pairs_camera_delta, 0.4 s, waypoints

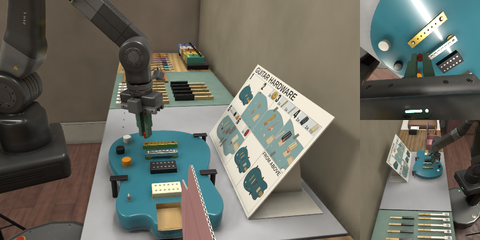R -99 34 810, 5 90 44, 89 16 -42, 10. Camera 1303, 2 -90 -43

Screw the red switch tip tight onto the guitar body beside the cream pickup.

position x=-12 y=+69 z=-135 rotation rx=-1.2 ry=-1.1 rz=+2.3 grip=-10
